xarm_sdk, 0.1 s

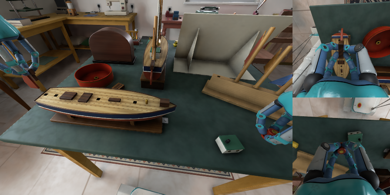R 328 -232 91, 1 0 -100, 60 80 1, 9, tips 0 -11 122, 11 0 122, 0 12 123, -11 0 123. L 351 404 162, -4 -5 -100, 67 74 -6, 13, tips 0 12 121, 14 0 121, 0 -15 122, -14 0 121. Base. Head 12 44. Camera 156 17 317, 70 15 -70, 21 -98 0
right.set_servo_cartesian([328.5, -232.3, 91.0, 179.7, 0.5, 142.8])
right.set_gripper_position(60)
right.move_thumb(0.0, -10.6, 122.5)
right.move_index(11.0, 0.0, 122.4)
right.move_middle(0.0, 11.7, 122.7)
right.move_ring(-11.3, 0.0, 122.8)
left.set_servo_cartesian([351.3, 404.2, 162.5, -176.4, 0.0, 138.1])
left.set_gripper_position(91)
left.move_thumb(0.0, 12.3, 120.9)
left.move_index(14.2, 0.0, 121.4)
left.move_middle(0.0, -14.6, 121.6)
left.move_ring(-13.7, 0.0, 121.3)
base.move(0.0, 0.0, 0.0)
head.move(12.0, 44.0)

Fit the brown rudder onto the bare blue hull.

right.set_servo_cartesian([328.2, -194.6, 104.8, 179.7, 0.4, 140.8])
right.set_gripper_position(0)
right.move_thumb(0.0, 3.4, 113.5)
right.move_index(-9.0, 0.0, 109.4)
right.move_middle(0.0, -9.3, 108.7)
right.move_ring(9.7, 0.0, 108.8)
left.set_servo_cartesian([344.9, 403.6, 142.2, -175.7, 0.1, 141.1])
left.set_gripper_position(0)
left.move_thumb(1.0, -12.0, 103.6)
left.move_index(-23.7, -1.0, 82.5)
left.move_middle(2.0, 24.4, 79.6)
left.move_ring(21.3, -1.0, 91.3)
base.move(-0.1, 0.0, 0.0)
